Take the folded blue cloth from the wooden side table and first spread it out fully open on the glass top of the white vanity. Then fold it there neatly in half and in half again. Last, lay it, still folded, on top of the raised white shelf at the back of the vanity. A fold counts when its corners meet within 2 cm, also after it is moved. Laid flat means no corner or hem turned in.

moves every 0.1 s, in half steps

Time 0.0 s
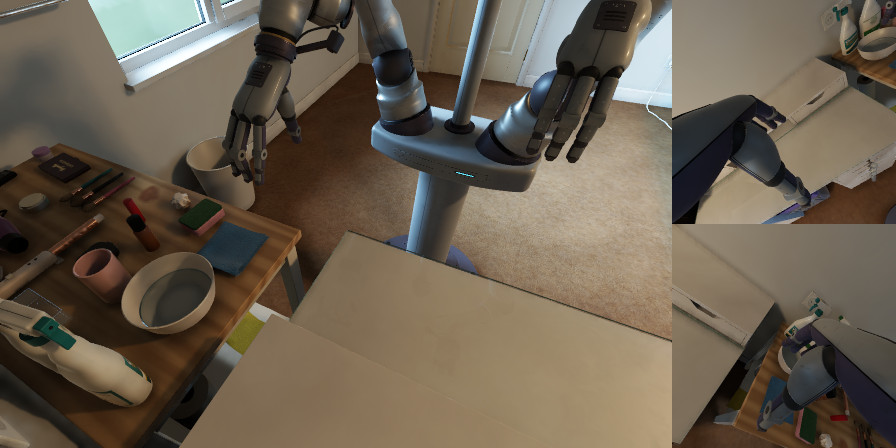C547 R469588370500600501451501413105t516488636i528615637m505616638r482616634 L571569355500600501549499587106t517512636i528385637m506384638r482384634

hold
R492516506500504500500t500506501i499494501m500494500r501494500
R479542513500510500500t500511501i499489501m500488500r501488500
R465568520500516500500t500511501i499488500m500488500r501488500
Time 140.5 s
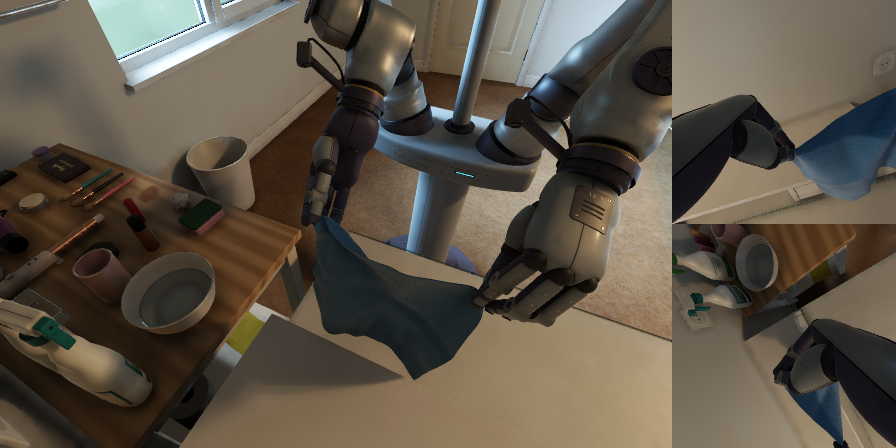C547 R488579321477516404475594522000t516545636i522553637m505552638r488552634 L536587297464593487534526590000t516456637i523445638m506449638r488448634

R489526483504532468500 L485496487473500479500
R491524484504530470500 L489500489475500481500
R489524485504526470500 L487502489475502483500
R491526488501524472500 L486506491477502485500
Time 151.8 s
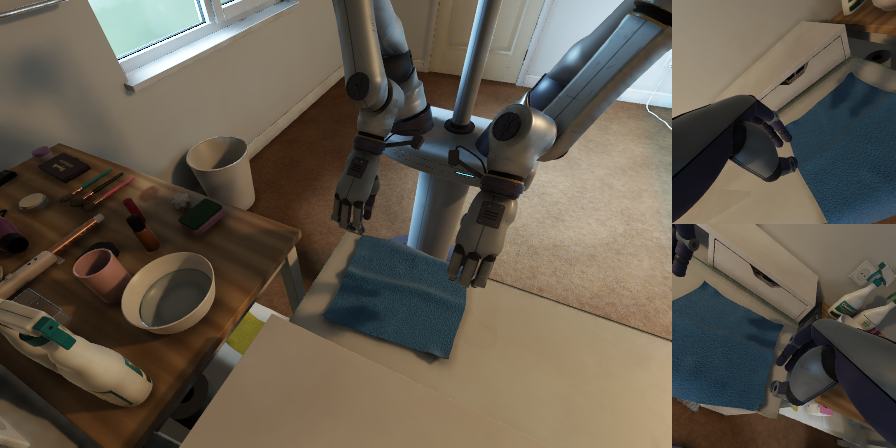C547 R508635375503600503451504413025t516531637i524572638m505572637r486572634 L550632340500600500545500589024t516469637i524428638m505428638r486428633

hold
hold
R500500500
R502502500500498498500
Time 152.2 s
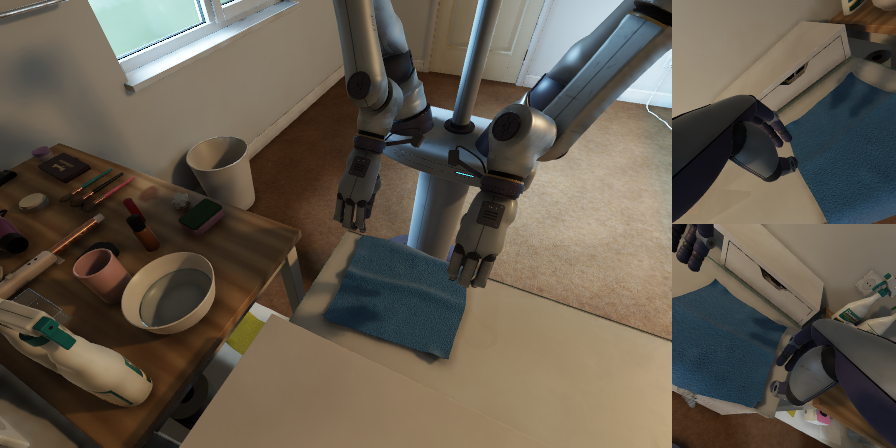C547 R508635375501600503455504411025t516531637i524572638m506572637r486572634 L550632340500600500545500589024t516469637i524428638m505428638r486428633

R506510508500488498500
R507522516500476498500
R511530523500464498500
R515536527500456496500
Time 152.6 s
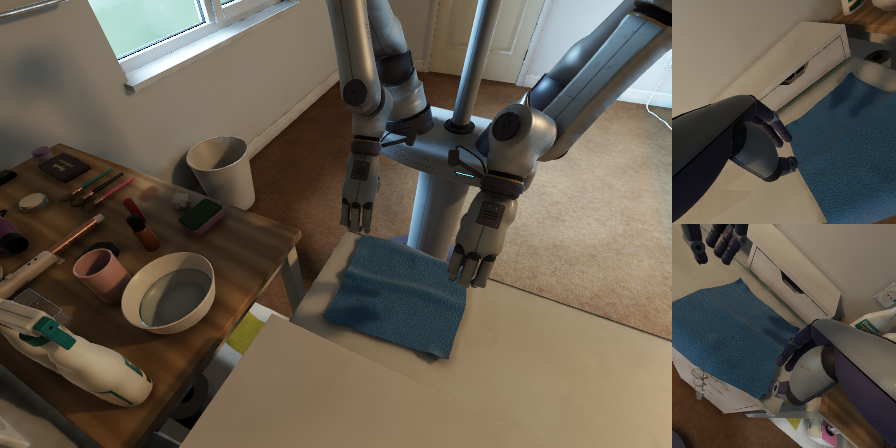C547 R510640379502600504476504403025t516531637i524572638m505572637r486572634 L550632340500600500545500589024t516469637i524428638m506428638r486428633

R515538527502454496500
R513538523502458496500
R507536518500472498500
R501532512
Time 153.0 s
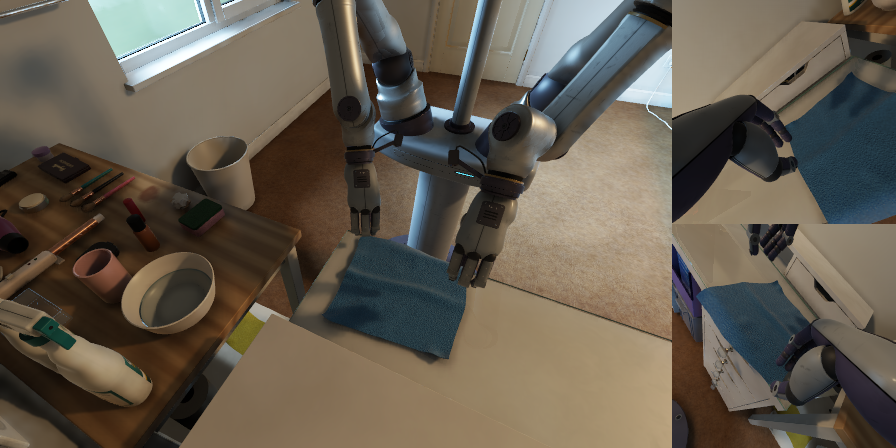C547 R512648384503600506502506400025t516531637i524572638m505572637r486572634 L550632340500600500545500589024t516469637i524428638m506428638r486428633

R504532506500498500500
R502530504
R498528506
R495520512496500500500
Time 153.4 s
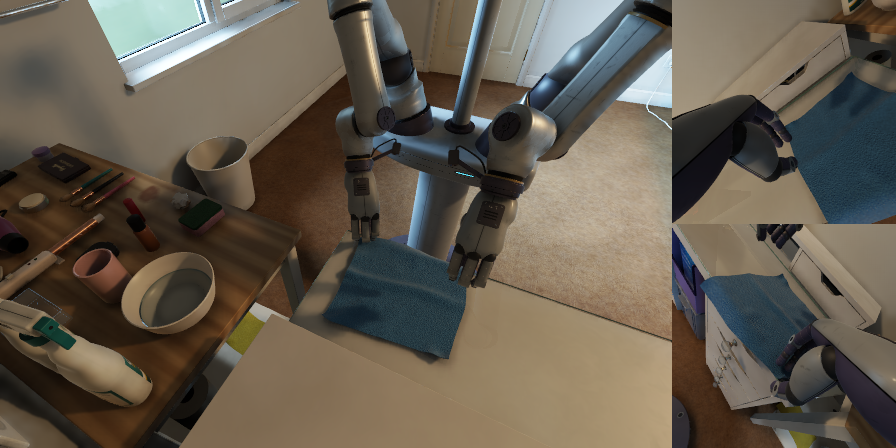C547 R512654386504600506502506400025t516531637i524572638m506572637r486572634 L550632340500600500545500589024t516469637i524428638m505428638r486428633

R491510522
R491506522
R491508516
R496508508
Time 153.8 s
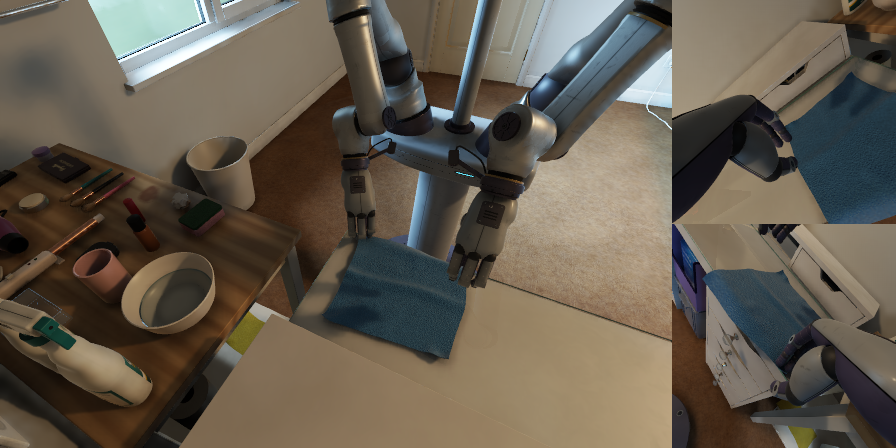C547 R510656389504600505502505400024t516531637i524572638m506572637r486572634 L550632340500600500545500589024t516469637i524428638m506428638r486428633

hold
Rm500500501
hold
hold
hold
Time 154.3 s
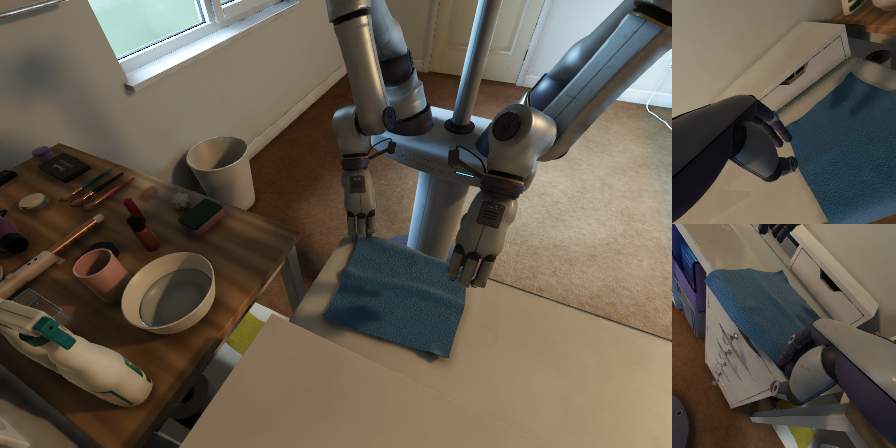C547 R510656389503600505502505400024t516531637i524571638m505571637r486572634 L550632340500600500545500589024t516469637i524428638m506428638r486428633

R500486502m500502502
R500468502
R500458496500508502500
R504460492500516502500m500499499
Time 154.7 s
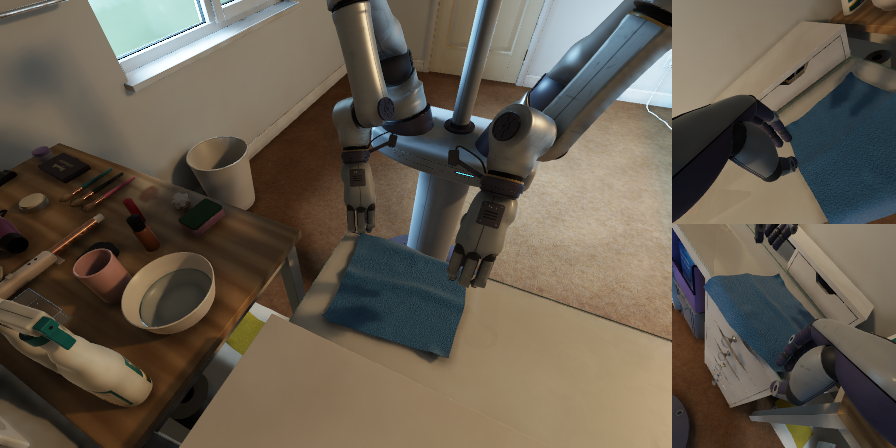C547 R510650389503600505499505400025t516531637i524571638m506573639r486572634 L550632340500600500545500589024t516469637i524428638m505428638r486428633

R509460486500522502500m500499499
R509462484500526504500
R507470486500524502500
R506480492500516502500
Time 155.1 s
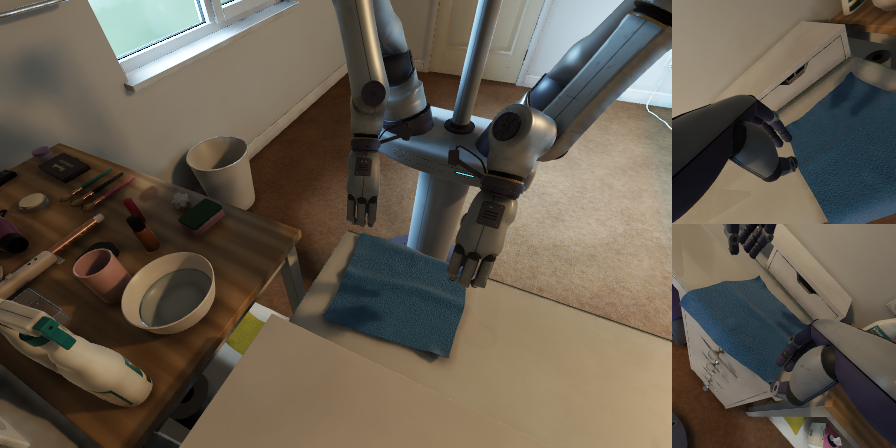C547 R511642386501600504482504402024t516531637i524571638m505572638r486572634 L550632340500600500545500589024t516469637i524428638m505428638r486428633

R504490496500508500500
hold
hold
hold
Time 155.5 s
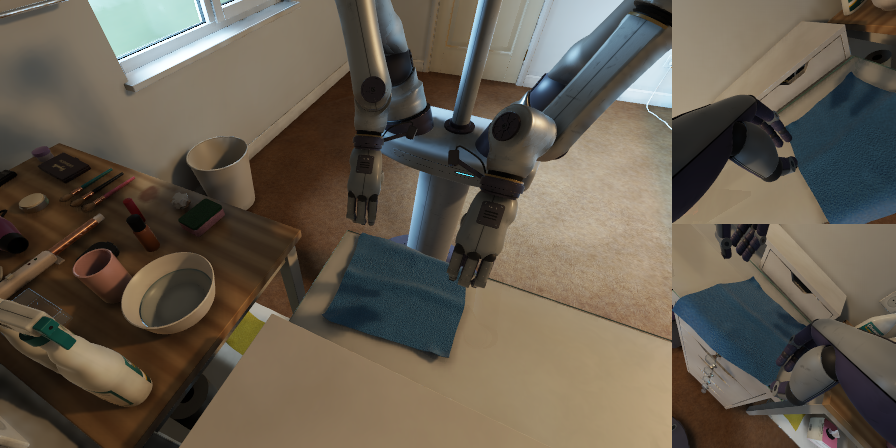C547 R512641386501600504478504402024t516531637i524571638m505572638r486572634 L550632340500600500545500589024t516469637i524428638m506428638r486428633

R496506500498488500500
R492510498496476500500
R490512497496472500500
R492510498496470500500
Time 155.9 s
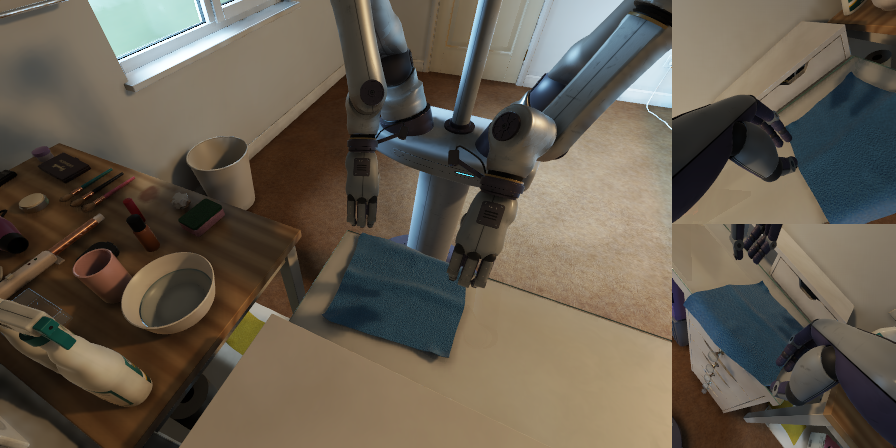C547 R511642385501600502492502400024t516531637i524571638m505572638r486572634 L550632340500600500545500589024t516469637i524428638m505428638r486428633

R490510497494470502500
R488510497494472502500
R492510496496470500500
R492510496496470500500
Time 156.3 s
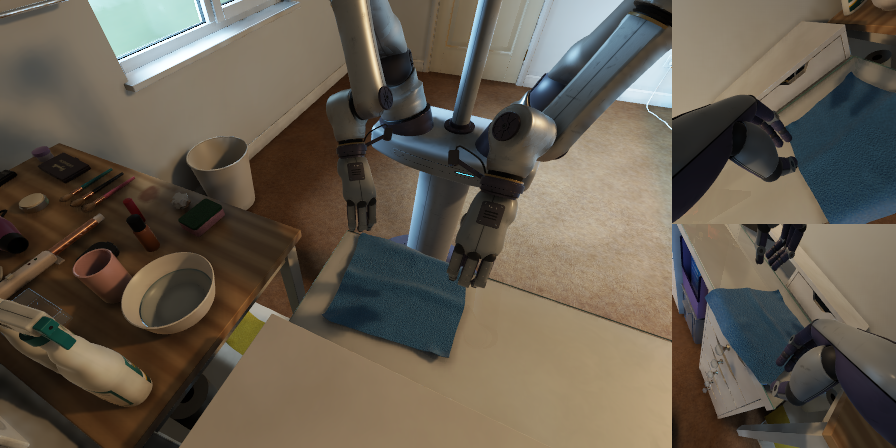C547 R508645385501600499515499401024t516531637i524571638m506572638r486572634 L550632340500600500545500589024t516469637i524428638m505428638r486428633

R494512496494470500500
R494518496494472500500
R494524496496476500500
R496530498
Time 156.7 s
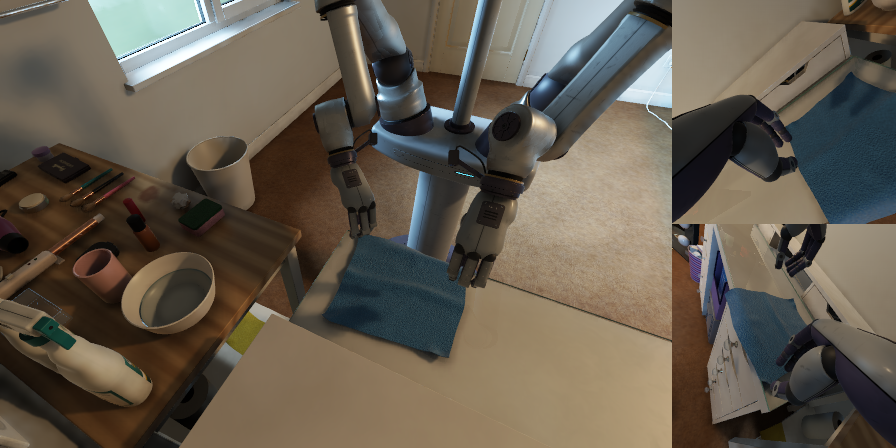C547 R507649384502600496534496406024t516531637i524571638m506572638r486572634 L550632340500600500545500589024t516469637i524428638m505428638r486428633

R498530500498496500500
R500518500
hold
hold
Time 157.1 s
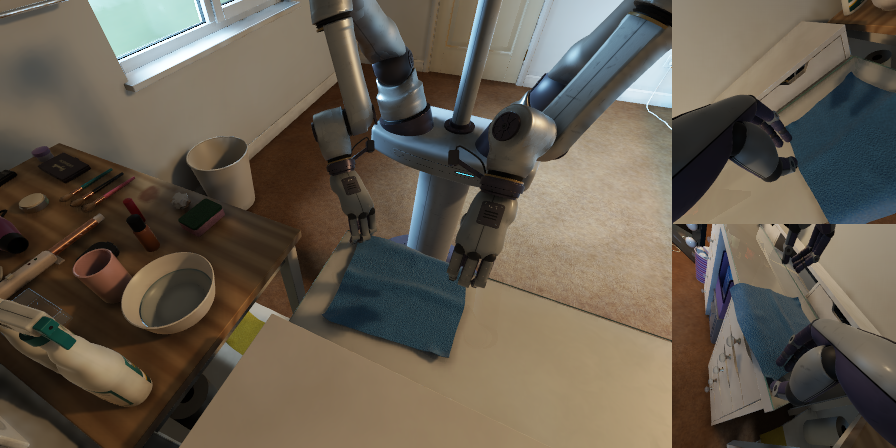C547 R507653384502600495536495407024t516531637i524571638m506572638r486572634 L550632340500600500545500589024t516469637i524428638m505428638r486428633

R498506496t500502500i500499500m500498500r500499500
R498512494t500505500i500496500m500495500r500496500
R498514496m500495500r500496500
R500510500t500504500i500496500m500495500r500496500
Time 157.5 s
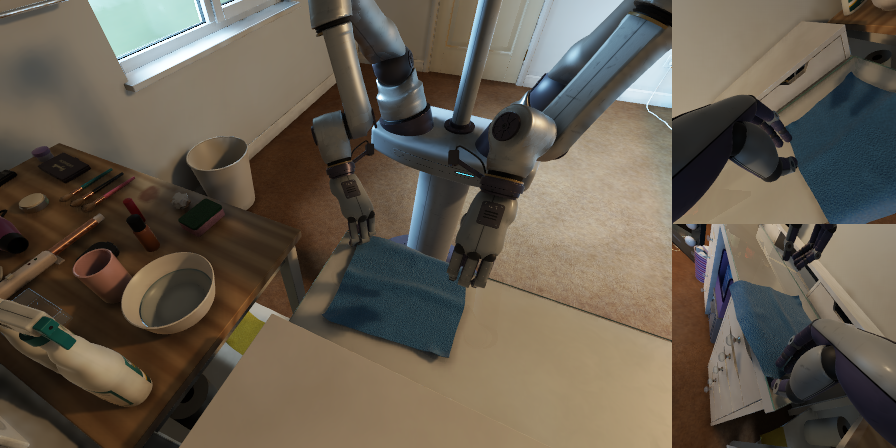C547 R507655383502600495536495407016t516535637i524568638m505567638r487569634 L550632340500600500545500589024t516469637i524428638m505428638r486428633

R500506500t500504500i500496500m500495500r500496500
R500502500t500504500i500496500m500495500r500496500
Rt500504500i500496500m500495500r500496500
Rt500504500i500496500m500495500r500496500
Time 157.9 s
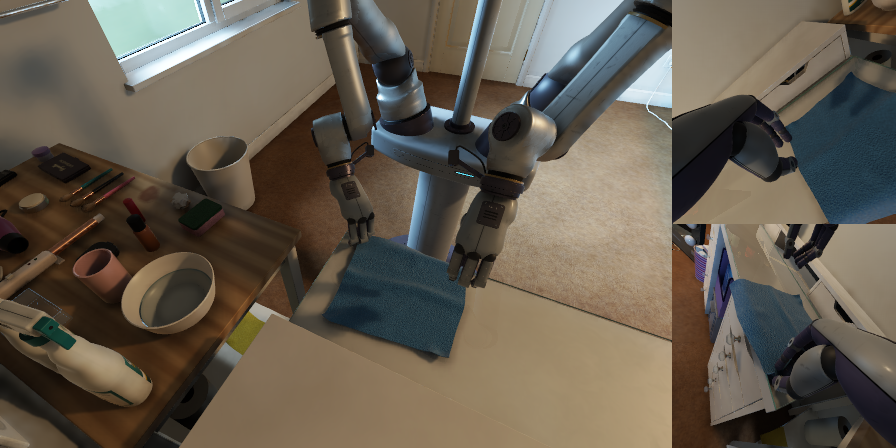C547 R507656383502600495536495407006t517539637i524563638m506561638r487564634 L550632340500600500545500589024t516469637i524428638m506428638r486428633

Rt500504500i500496500m500495500r500496500
Rt500505500i500496500m500495500r500495500
Rt500505500i500496500m500495500r500495500
Rt500505500i500495500m500496500r500495500
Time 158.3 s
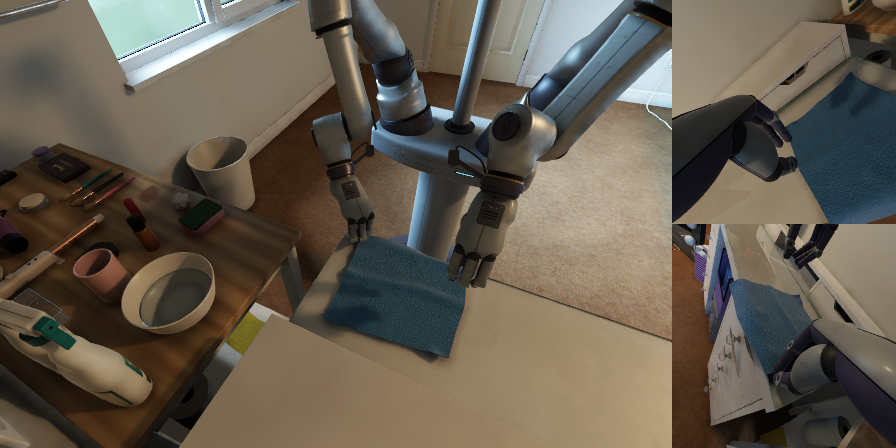C547 R507656383502600495536495407000t517544637i523558638m505555638r488558634 L550632340500600500545500589024t516469637i524428638m505428638r486428633

Rt500505500i500495500r500495500
R500498500t500507499i500494499r500496500
R500490498t501513495i499493497m500495497
R502480496t502525490i499486494m500491495
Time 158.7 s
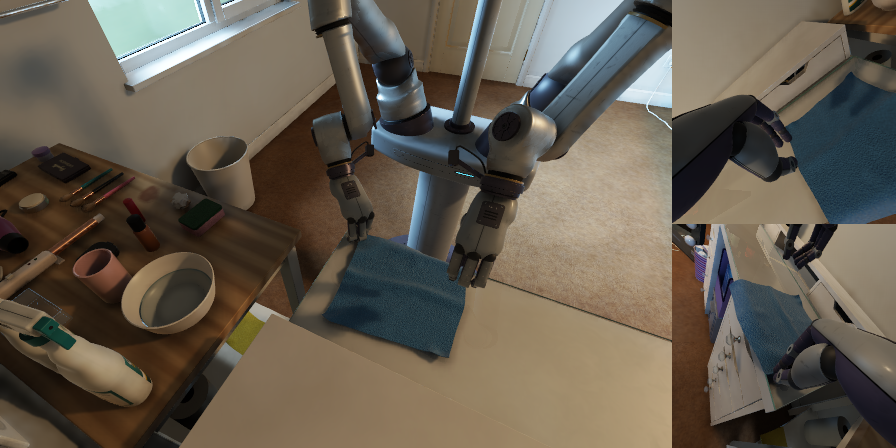C547 R507655383502600495536495407000t516546638i523556638m506554639r488553634 L550632340500600500545500589024t516469637i524428638m505428638r486428633

R504472492t504533484i498481491m500489494
R505468490
R502480494
hold
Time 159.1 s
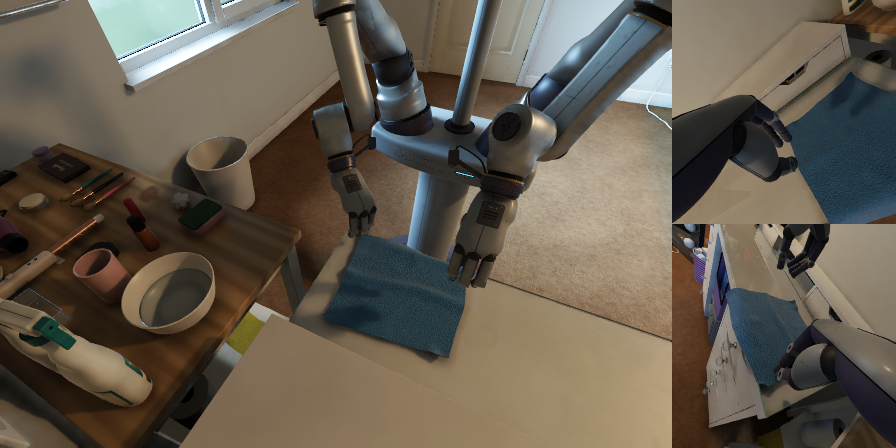C547 R508649381502600495536495407000t516549637i523556638m506553638r488553634 L550632340500600500545500589024t516469637i524428638m505428638r486428633

Rt500499500i500499499m500503499r500503500
R500500500
Rr500503500
Rt502515494i499490496m500496498
Rt502514495i499491497
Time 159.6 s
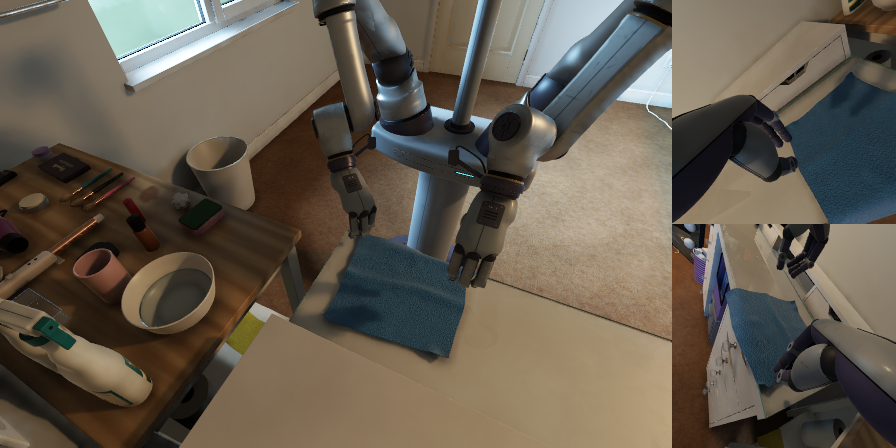C547 R508649381502600495536495407000t516548636i523557638m506555637r488557634 L550632340500600500545500589024t516469637i524428638m506428638r486428633

Rt501506498i500495499m500498500
Rt500502499i500497499m500499500
Rt500501499i500498499m500499500
Rm500500499
Rt500503498i500498499
hold
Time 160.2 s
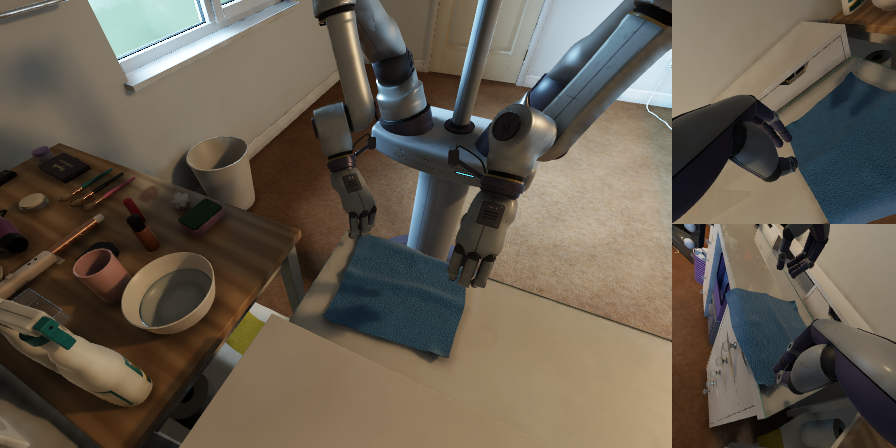C547 R508649381502600495536495407000t516546636i523557638m505556637r488557634 L550632340500600500545500589024t516469637i524428638m505428638r486428633

R502502504496506500500t500499500i500502500m500503501r500504500
R502504508490512499500t500490501i501510501m500511501r499508500
R501506512484518499500t500485501i501514501m500515501r499513500
R501506516482522499500t500487500i501512500r499511500
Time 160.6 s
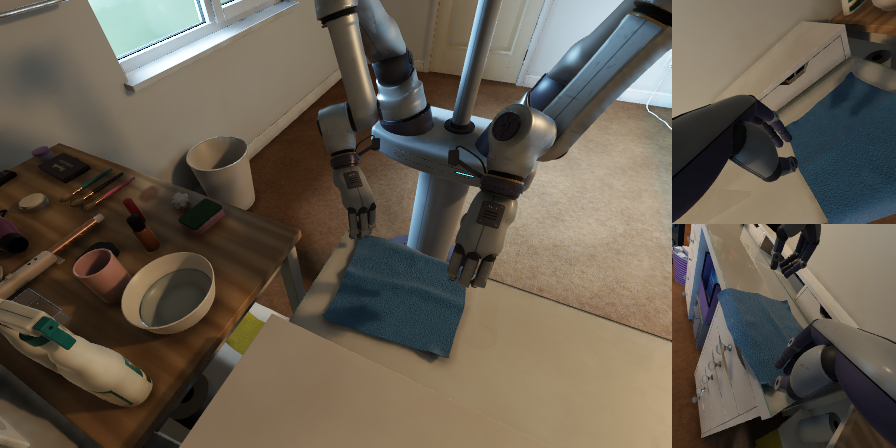C547 R508650383502599486526486404017t516535637i524569639m506568638r487567634 L550632340500600500545500589024t516469637i524428638m505428638r486428633

R499508518480524499500i501506499r499507500
R499508518480524499500
R499510516482522499500t501500500i500499499
R501510512484520499500i500499500
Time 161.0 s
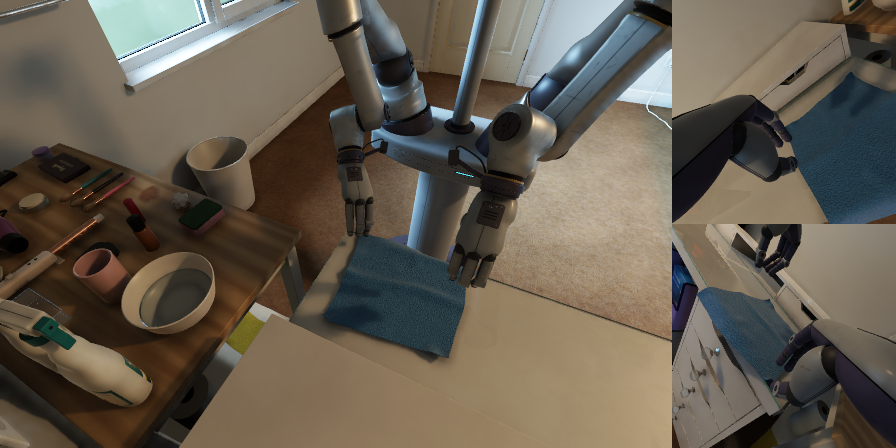C547 R508652386499596472509472404024t516531636i524572638m505571638r486572634 L550632340500600500545500589024t516469637i524428638m505428638r486428633

R502514508490512499500
R500518506496506500500
R498520504
R500520502
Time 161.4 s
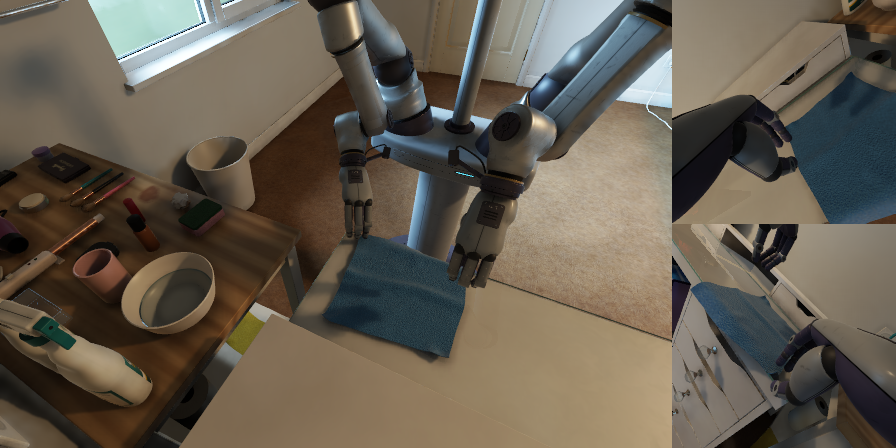C547 R507655387498595469505469405023t517531636i524572638m506571638r486572634 L550632340500600500545500589024t516469637i524428638m505428638r486428633

R500518502
R500516502
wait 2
R500502500m500501500
hold
Rm500501499
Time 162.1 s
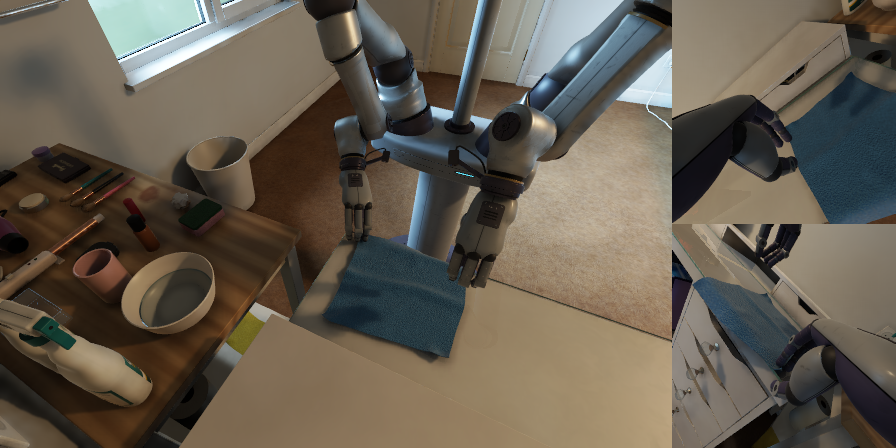C547 R507658387498595469505469405024t517531636i524572638m506572638r486572634 L550632340500600500545500589024t516469637i524428638m505428638r486428633

R500498500
R500496500
R498496500
R496498500m500500501
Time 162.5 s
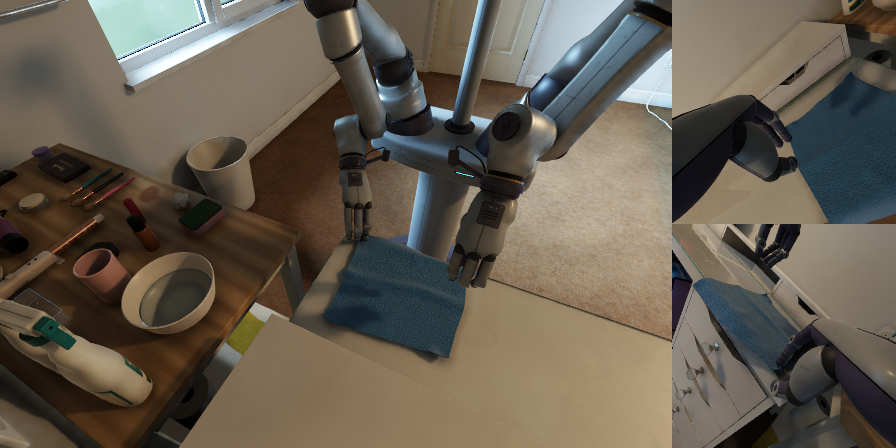C547 R507657387498595469505469405024t517531636i524572638m505572637r486572634 L550632340500600500545500589024t516469637i524428638m506428638r486428633

R496502500
R498506500
hold
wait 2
Rt500504501i500495500m500494500r500495500
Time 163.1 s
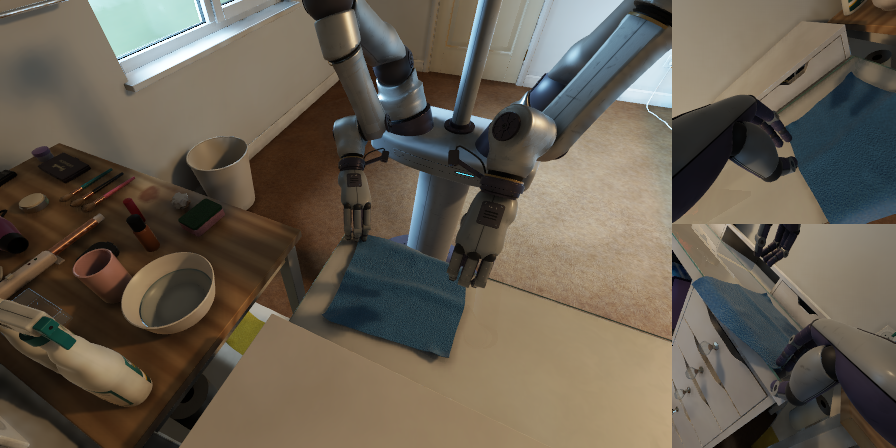C547 R507658387498595469505469405024t517531636i524572638m505572638r486572634 L550632340500600500545500589024t516469637i524428638m505428638r486428633

hold
Rt500505500i499494500m500494500r500495500
Rt500506500i499493500m500494500r500495500
Rt500506499i499493499m500494499r500495500
